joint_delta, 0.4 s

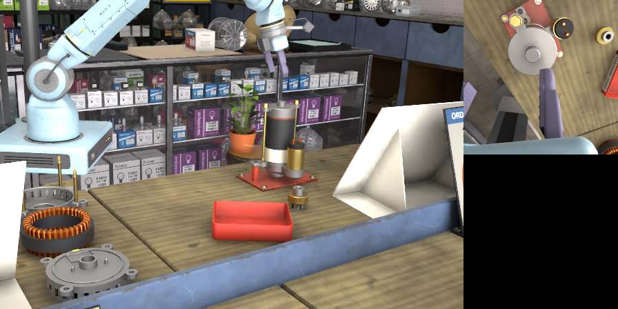R joints -7 41 -34 68 11 72 109, 709 -101 309, 31 2 -95, 37 -92 10, 72. Torso joints 582. Base. Camera 615 -1600 527, -2 96 -29, 100 3 3

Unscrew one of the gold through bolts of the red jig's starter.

R484565466434556503677500 B500500500
